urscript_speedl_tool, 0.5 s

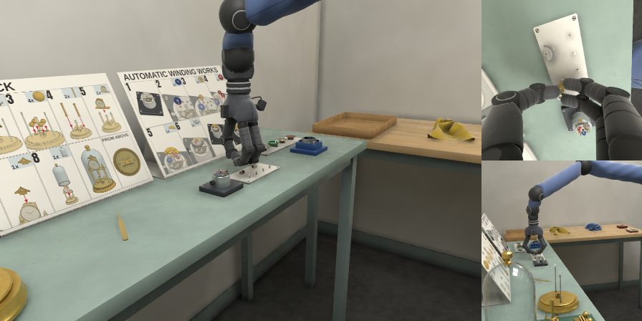R -7 277 908, 0 100 0, 57 0 -82, 1, tips 0 -14 159, 15 11 160, -15 9 160. Base. Camera 314, -1 29 96, 100 2 0

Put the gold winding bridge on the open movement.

speedl(in_tool([-0.148, 0.066, -0.030, -0.01, 0.02, -0.58]), a=5)
rq_move(255)
set_thumb([0.000, 0.000, 0.000])
set_index([0.000, 0.000, 0.000])
set_middle([0.000, 0.000, 0.000])
set_base([0.000, 0.000, 0.000])
